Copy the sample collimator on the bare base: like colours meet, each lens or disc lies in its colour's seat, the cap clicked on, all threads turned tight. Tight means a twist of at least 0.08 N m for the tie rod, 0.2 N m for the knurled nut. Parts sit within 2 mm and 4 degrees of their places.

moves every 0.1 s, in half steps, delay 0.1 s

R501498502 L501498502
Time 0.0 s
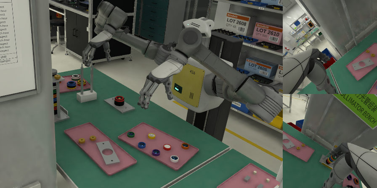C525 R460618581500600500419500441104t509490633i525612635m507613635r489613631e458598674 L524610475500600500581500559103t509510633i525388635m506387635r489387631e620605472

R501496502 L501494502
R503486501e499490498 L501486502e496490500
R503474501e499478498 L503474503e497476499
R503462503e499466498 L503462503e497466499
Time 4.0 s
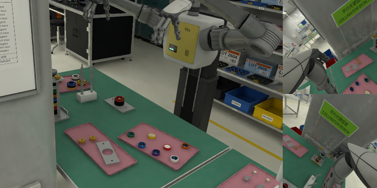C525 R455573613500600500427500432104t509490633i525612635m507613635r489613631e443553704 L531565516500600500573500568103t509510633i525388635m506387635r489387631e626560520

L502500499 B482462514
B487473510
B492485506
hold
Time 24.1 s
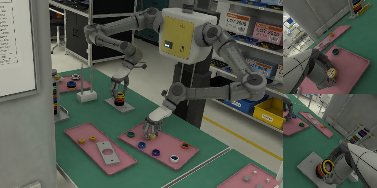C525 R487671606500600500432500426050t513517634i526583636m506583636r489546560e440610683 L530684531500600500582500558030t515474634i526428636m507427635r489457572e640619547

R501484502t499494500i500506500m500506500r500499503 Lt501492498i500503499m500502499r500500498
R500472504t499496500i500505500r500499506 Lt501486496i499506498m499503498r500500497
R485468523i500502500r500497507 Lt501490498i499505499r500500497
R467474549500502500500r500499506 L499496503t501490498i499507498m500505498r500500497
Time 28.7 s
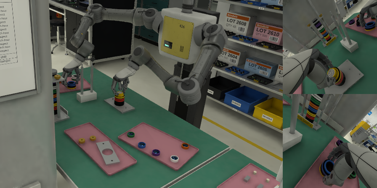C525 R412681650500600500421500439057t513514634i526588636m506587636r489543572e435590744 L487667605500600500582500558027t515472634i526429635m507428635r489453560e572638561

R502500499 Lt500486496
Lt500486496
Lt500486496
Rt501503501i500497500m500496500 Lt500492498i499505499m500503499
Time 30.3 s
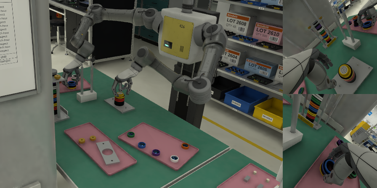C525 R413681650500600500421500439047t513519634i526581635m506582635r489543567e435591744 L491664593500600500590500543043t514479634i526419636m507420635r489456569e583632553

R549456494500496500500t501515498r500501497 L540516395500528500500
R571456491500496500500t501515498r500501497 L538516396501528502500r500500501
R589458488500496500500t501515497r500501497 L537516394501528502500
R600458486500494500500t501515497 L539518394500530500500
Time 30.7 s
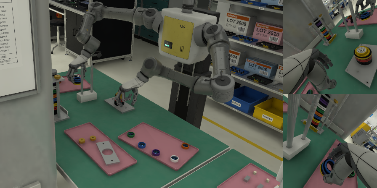C525 R424672648500600500422499437047t513519634i526581635m506582635r489544563e436587745 L499668571500600500597500524044t514479634i526419636m506419635r489456571e604623544

R603458485502494499500t501515497r500501498 L537516394500530500500
R603460483502494499500t501514498 L538516396501528502500
R603464479t501514498r499502499 L538516396501528502500
R602468470500496500500t501514498 L538516396500528500500
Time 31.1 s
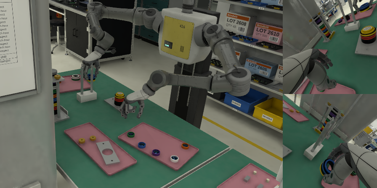C525 R444664645499600500425499434047t513519634i526581635m506582635r489545560e434587741 L507672549500600500600500502044t514479634i526419636m506419635r489456571e619612540

R600472459500494500500t501514498 L536516395500528500500
R594478448501494497500t501514498 L534516398500528500500
R590484439501494497500t501515498 L535514404498528501500
R582490429502494499500t501515498 L531512418498530501500
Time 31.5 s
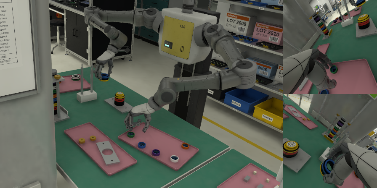C525 R464659635500600500427500432047t513519634i526581635m506582635r488547560e432591725 L514676527500600501598500482044t514479634i526419636m506419635r489456571e621603538

R575494421500494500500t500515498 L526510433499530498500
R565500418500494500500t500514498 L520508450499528498500
R558504421t500514498 L512504468500522500500
R551504430500496500500t500515498 L508500482498514501500
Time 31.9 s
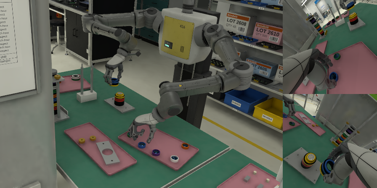C525 R479659619500600500430500429047t513519634i526581635m506582635r488547560e433598699 L519678513500600501593501463044t514479634i526419636m506419635r489456571e617604538

R542502442498494501500t500515498
R531500457497494499500t500515497
R519500471t500515497 L500498504499500498500
R511500485500498500500t500514497 L500498504
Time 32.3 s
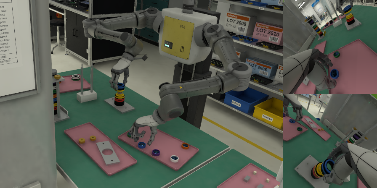C525 R487660607500600500432500427047t513519634i526581635m506582635r488547560e438601683 L519678511499600500591501459044t514479634i526419636m506419635r489456571e616605538

Rt500514498
Rt500514498
Rt500514498
Rt500515498
Rt500515498
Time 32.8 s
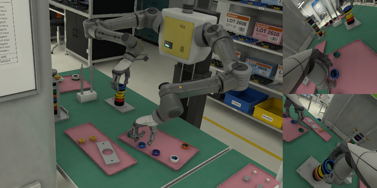C525 R488660605500600500433500426047t513519634i526581635m506582635r488547560e439601680 L519679511500600500591500459044t514479634i526419636m506419635r489456571e615605538

Rt500515498
R501498502t500515498
Rt500515498
Rt500515497
Rt500515497
R498498505t500515497 L498496505
Rt500514498
Rt500514498 L498496505
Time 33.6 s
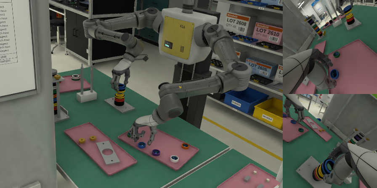C525 R488660605500600500433500426047t513519634i526581635m506582635r488547560e439601680 L519678511500600500591500459044t514479634i526419636m506419635r489456571e615605538

Rt500514498
Rt500515498
R499500503t500515498 L501498504t500499500i500502500m500501500
R499508503t500515498 L501508504t500498500
R501518502t500515497 L500520504t500493499i499504499m500503499r500500499
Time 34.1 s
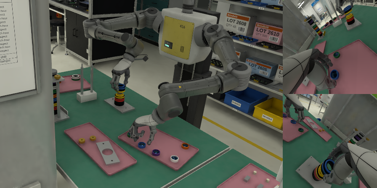C525 R488660605500600500433500426047t513519634i526581635m506582635r488547560e439601681 L519678512500600500591500459043t514479634i526420636m506419635r489456571e615605538

R503524501t500515497 L500524504t500499500i500501500m500502500r500501500e484514502
R501524502t500514497 L500516504e487504500
R500518504t500514498 L500506504r500500501e489504500
R500512504t500514498 Lt500501500
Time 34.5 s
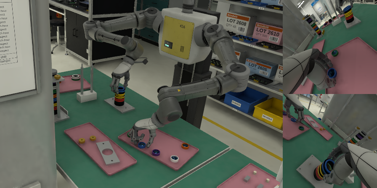C525 R488665605500600501433500426047t513519634i526581635m506582635r488547560e439604681 L519683512500600500591500459038t514477634i526422636m506422635r489457571e614607539

Rt500514498
R501500502t500515498
Rt500515498
Rt500515498 L499498503
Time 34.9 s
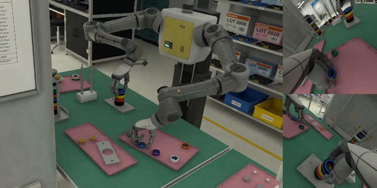C525 R488667605500600500433500426047t513519634i526581635m506582635r488547560e439605681 L519683512500600500591500459039t514477634i526422636m506422635r489456572e614607539

Rt500515498
Rt500515498
Rt500512498i499494499m500493498 Lt500499500i500502500m500501500
Rt500505500i500498500m500497500 Lt501496500i500506500m500504500
R501496502t500499500i500501500m500501500 L501494502i500506500m500505500
L501496502t501496500i500506500m500505500
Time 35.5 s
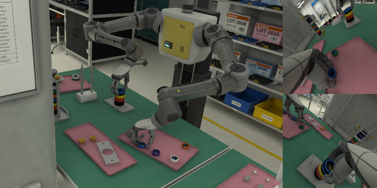C525 R488667605500600500433500426047t513518634i526581635m506582635r488547560e439605681 L519683512500600500591500459036t514476634i526424636m506423635r489456572e614607539

Ri500501500m500501500 L501500504t501496500i500506500m500505500
Rt500499500i500501500m500501500 Lt500500501i500504499m500505500
Rt500498500i500502500m500502500 Lt500499500m500501500
R500486504t499495500i500505500m500505500r500499502 Lt501492498i499504499m500502499r500500498
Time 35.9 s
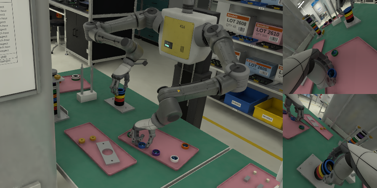C525 R488666605500600500433500426051t513517634i526583635m506584635r488547560e439605681 L519683512500600500591500459029t514474634i526430636m506429636r489456572e614607539

R500468504t499496500r501498506 L499498503t501485496i499505499m500503498r500500497
R492450514498504501500t500498500r501497507 Lt501484496i499507498m500505498r500500497
R481440530500510500500i500502500r500498507 Lt501485497i499509498m500507498r500500497
R463454556500512500500r500499505 L498486507t501486497r500500497
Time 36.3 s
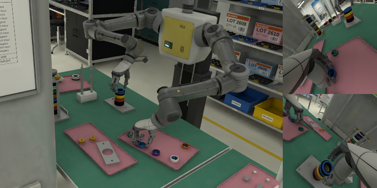C525 R487661606499600500432500427060t512513634i526588635m506589635r489544565e438602681 L519684512500600500591500459027t515472634i526430636m506429635r489456569e614607539

R447476582500512500500 L497470514500498500500t501486497r500500497
R436498598500514500500r500500502 L489460538500494500500t501485497r500500497
R435508601500514500500e477494622 L481460565500492500500t501485497r500499497
R434514597502514499500e486492623 L473464587500492500500t501485497i498508498r500499497
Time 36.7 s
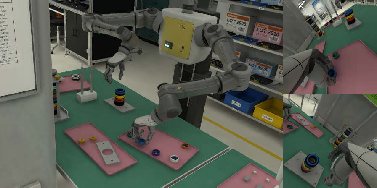C525 R477655621500600499425499433060t512513634i526589635m506589635r489543570e433595698 L518679515500600500592500460026t515473634i526431636m507429635r489456565e616604538

R429514590502514499500 L467466600500494500500t501485496r500499497
R420516583500514500500 L465468607501494502500t501485496
R412516573500512500500 L465468607501492502500t501485496r500499498
R403516560500512500500 L465468607500492500500t501485496
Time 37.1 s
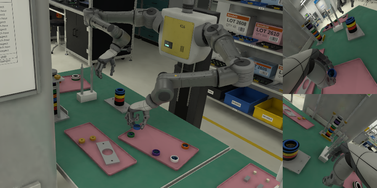C525 R462658639500600500419500441060t512513634i526589635m506589635r489543571e431592724 L511672535500600500594500465026t515473634i526430636m507429635r489455562e618600538

R397516545500514500500 L465468607502492499500t501485496r500498499
R391516528501514502500 L465470607503492501500t501485496e466510500
R389516511501514502500 L467470606501492502500t501485496
R387516501500514500500 L468470608500494500500t501485496
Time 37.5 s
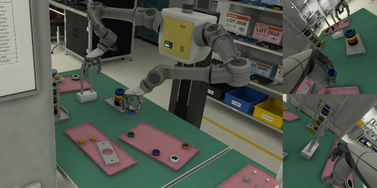C525 R441662649500600500414500449060t512513634i526589635m506589635r489543571e435586742 L504666557500600500596500471026t515472634i526430636m507429635r489453560e614601538

R388516497500514500500 L467468606502494499500t501486496
R387514495499512503500 L465468607503492501500t501486496
R388514493499512503500 L465468607501492502500t501485497
R388514493499514503500 L469472601500492500500t501485497
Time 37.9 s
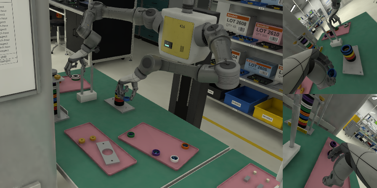C525 R416665649501600501410501457060t512513634i526589635m506589635r489543571e435587744 L496659579500600500597500476026t515473634i526430636m507429635r489453560e602606539

R388514493499514503500 L471476594500494500500t501485497
R388514493499512503500 L475486582500494500500t501485496
R390514490498512501500 L481496569501494502500t501485496
R391514489498514501500 L489508545503494501500t501485496
